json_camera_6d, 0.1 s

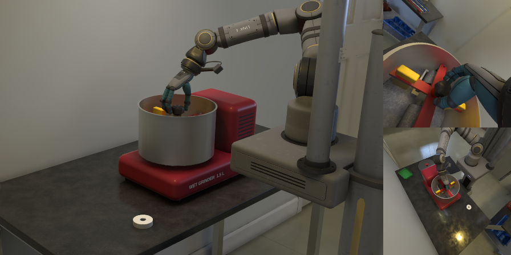R -43 -56 1673, -4 94 33, -83 16 -54, 46, tips 13 10 105, 21 68 105, 5 68 105. Base. Camera 731, 4 -94 -33
{"arm": {"position": [-0.043, -0.056, 1.673], "rotation": [0.561, 0.289, -0.775, -0.827, 0.156, -0.540], "gripper": 0.046, "thumb": [0.013, 0.010, 0.105], "index": [0.021, 0.068, 0.105], "middle": [0.005, 0.068, 0.105]}, "base": [0.000, 0.000, 0.000]}

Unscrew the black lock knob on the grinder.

{"arm": {"position": [-0.042, -0.056, 1.673], "rotation": [0.565, 0.291, -0.772, -0.824, 0.158, -0.544], "gripper": 0.040, "thumb": [0.013, 0.015, 0.105], "index": [0.020, 0.063, 0.105], "middle": [0.005, 0.063, 0.105]}, "base": [0.000, 0.000, 0.000]}
